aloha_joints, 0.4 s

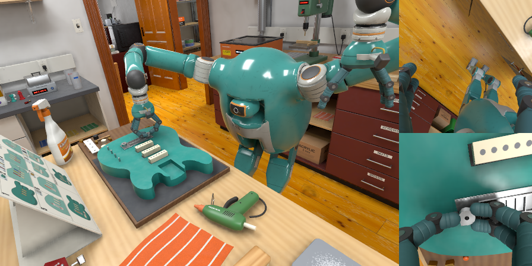R joints 122 96 -94 124 -77 80 -107, 416 -303 930, 1 0 -100, 93 -36 1, 11, tips 0 -15 129, 12 14 131, -12 14 131. L joints 84 124 -24 119 -47 110 -23, 287 379 1134, 0 1 -100, 50 -87 -1, 126, tips 0 75 145, 12 -74 147, -12 -74 147. Torso joints 405. Base. Camera 959 438 1397, -67 -57 -48, -60 79 -11
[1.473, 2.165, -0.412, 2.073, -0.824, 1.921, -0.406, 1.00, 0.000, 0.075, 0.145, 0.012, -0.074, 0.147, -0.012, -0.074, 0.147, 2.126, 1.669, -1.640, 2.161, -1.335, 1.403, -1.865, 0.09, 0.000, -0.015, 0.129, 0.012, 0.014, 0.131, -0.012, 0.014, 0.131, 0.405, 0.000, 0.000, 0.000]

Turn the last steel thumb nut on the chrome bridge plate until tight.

[1.474, 2.167, -0.417, 2.073, -0.825, 1.918, -0.410, 1.00, 0.000, 0.075, 0.145, 0.012, -0.074, 0.147, -0.012, -0.074, 0.147, 2.149, 1.661, -1.668, 2.153, -1.329, 1.391, -0.903, 0.00, 0.000, -0.011, 0.127, 0.012, 0.010, 0.128, -0.012, 0.008, 0.129, 0.406, 0.000, 0.000, 0.000]
